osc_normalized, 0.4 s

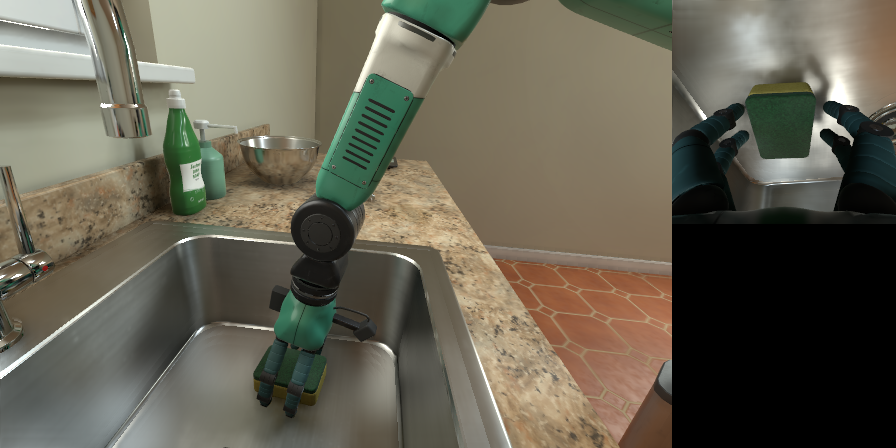R 394 -441 23, 11 -14 -98, 80 60 0, 88, tips 18 -52 146, 18 52 147, -18 52 146, -18 -52 146. Camera 576 -135 410, -58 -72 -39, -79 61 5

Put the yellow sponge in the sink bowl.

[0.000, 0.001, 0.205, 0.000, 0.000, 0.000, -0.40, 0.000, 0.000, 0.000, 0.000, 0.000, 0.000, 0.000, 0.000, 0.000, 0.000, 0.000, 0.000]
